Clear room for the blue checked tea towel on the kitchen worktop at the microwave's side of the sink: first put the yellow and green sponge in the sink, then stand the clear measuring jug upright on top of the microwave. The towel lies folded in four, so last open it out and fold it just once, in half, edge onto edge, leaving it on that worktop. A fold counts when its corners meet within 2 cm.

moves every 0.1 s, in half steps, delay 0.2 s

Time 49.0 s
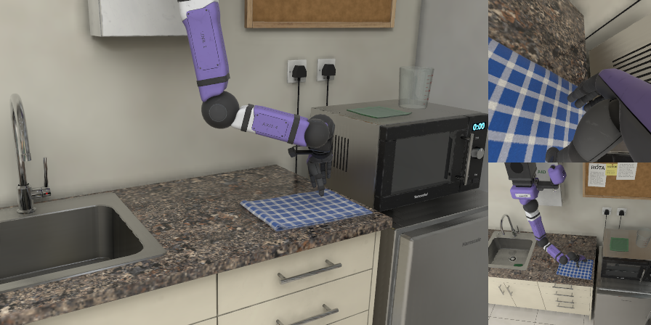C516 R560620607520598497493505600072t515505622i521592622m504592623r488594619l472593603e486554566

R539500558499472516500t500502501m499500500r500495500l500497501
R536498555498482520500t501508501i500492501m500498500r500493500l500495502
R535498558497496522500t500501500i500496500m500497500r500497500l501500500
R538498560497504518500t500502500m500495500r500497500l500498501
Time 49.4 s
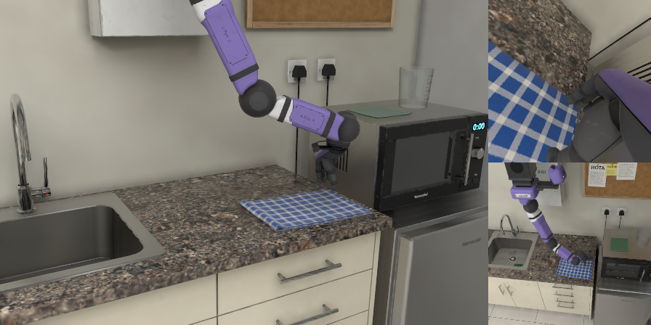C516 R568621619512599499470505595066t515507622i521587623m504589623r488588619l472589604e509547569

R523500540497504510500t500501500m500495500l500498501
R508502515499502504500
Rt501516498i500492500m500495499
Rt500501500i500499500m500499500
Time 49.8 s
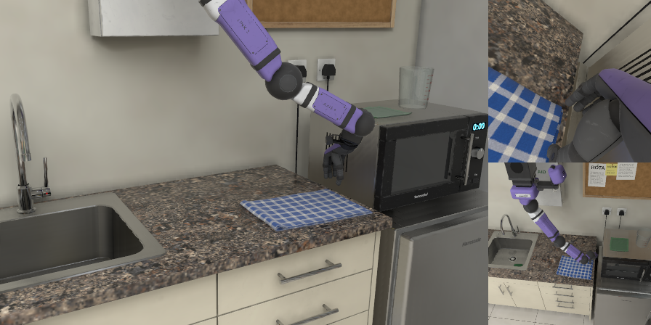C516 R573620628501600497470504595058t515510622i521583623m504584623r488584619l472586605e527537576

R496502501500498500500i500501500
R480518511498490499500t499493500
R465536521498480499500m500501500
R462542522498480499500
